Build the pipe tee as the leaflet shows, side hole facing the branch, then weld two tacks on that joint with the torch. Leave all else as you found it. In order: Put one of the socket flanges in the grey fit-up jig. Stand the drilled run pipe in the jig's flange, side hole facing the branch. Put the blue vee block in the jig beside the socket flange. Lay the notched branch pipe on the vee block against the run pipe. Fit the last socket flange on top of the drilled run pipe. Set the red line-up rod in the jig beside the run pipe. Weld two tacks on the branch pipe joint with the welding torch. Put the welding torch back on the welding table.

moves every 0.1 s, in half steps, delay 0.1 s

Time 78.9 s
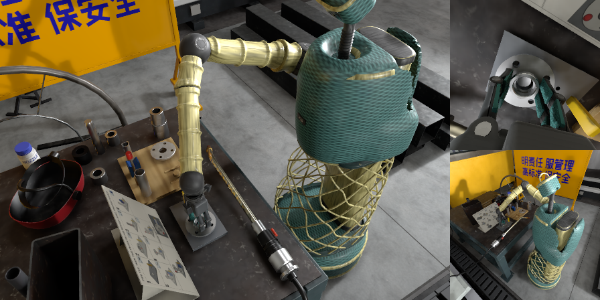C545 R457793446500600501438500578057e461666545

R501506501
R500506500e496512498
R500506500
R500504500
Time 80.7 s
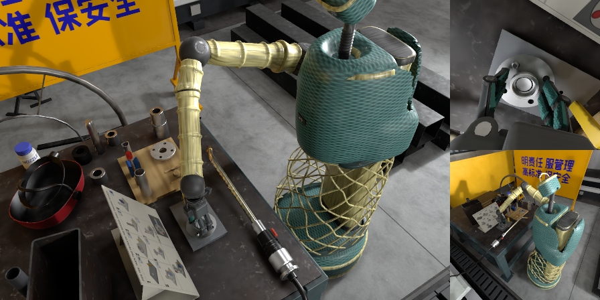C545 R457797446500600501438500578070e461668544

R501458501500502500500
R498436504500504500500e506466522
R490424509500508500497e505460530
R475420517500518500500e505456536
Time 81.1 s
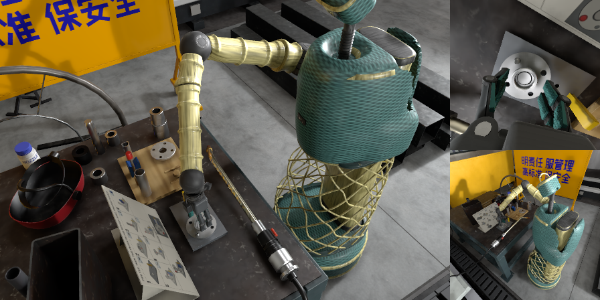C545 R457788447500600501439500579070e462663546

R463428525500528500496e505458539
R457440530500534500500e505464539
R454452533501534499500
R451458536501534499500
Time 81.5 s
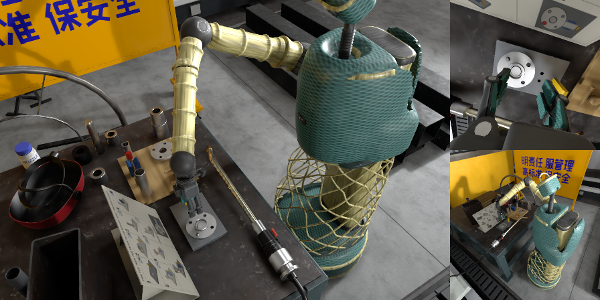C545 R450773452500600500455500589065e463654555

R447462537500536500497
R441468542500536500500e498484540
R435474547500534500500e493490541
R429484553500534500500e494494538
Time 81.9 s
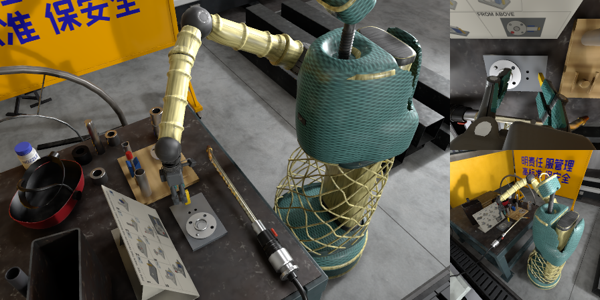C545 R438764460500600500481500598062e463649563

R423488555501534501500e492498536
R422490557501534501500e491502535
R417492558500534500500e492504534
R419496559500534500500e491508532
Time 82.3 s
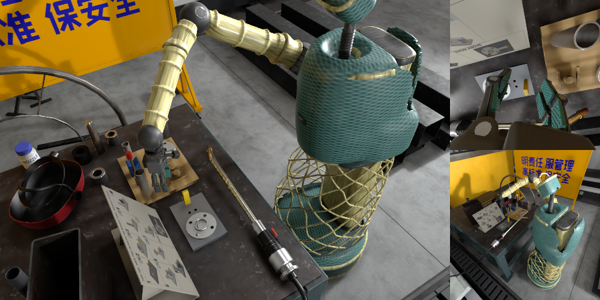C545 R421761472500600500507500600062e461648571

R422496557501532501500e490508528
R434494549501526501500
R447496540500522500500
R462498526500516500500
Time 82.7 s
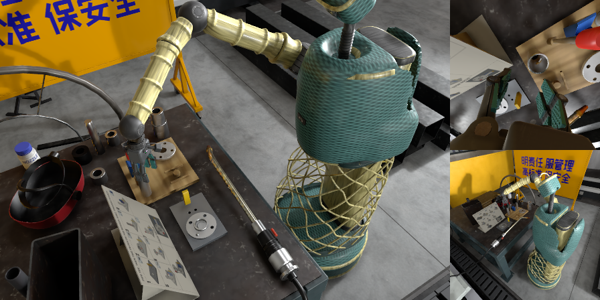C545 R404760484500600500530499595062e459650577

R475500517501510501500
R490498507
hold
hold
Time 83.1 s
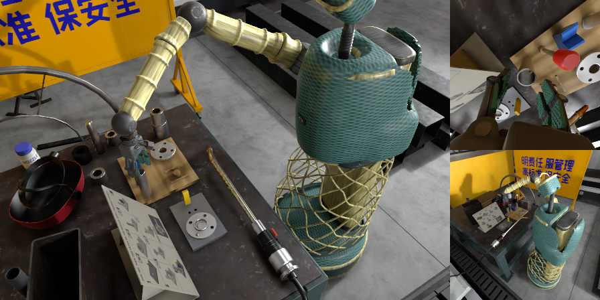C545 R398760488500600500538499592062e459651579

hold
R494516503500502500500
R490532507500506500500e490520498
R490544507500506500500e489524499
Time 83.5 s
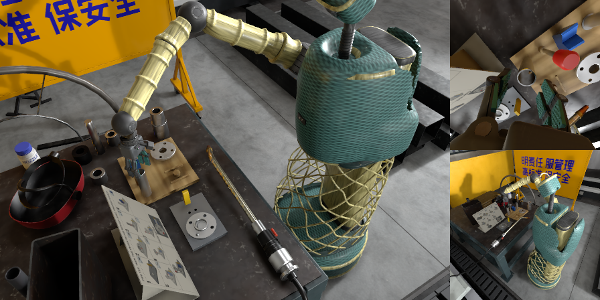C545 R398761488500600501539499592062e458651578

R491542505501504501500e490522495
R496536501
R500526500
R500514500
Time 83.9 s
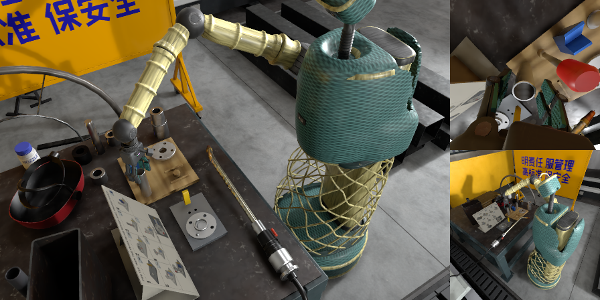C545 R396770489500600501542499591062e456656577

hold
hold
R501498499499500501460
R501498499500500500460
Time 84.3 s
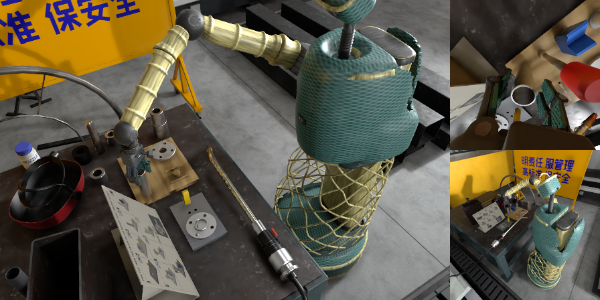C545 R396772490500600501542499591062e456657577

R500500500500500500460
R500500500500500500460
R500496500
R500478500
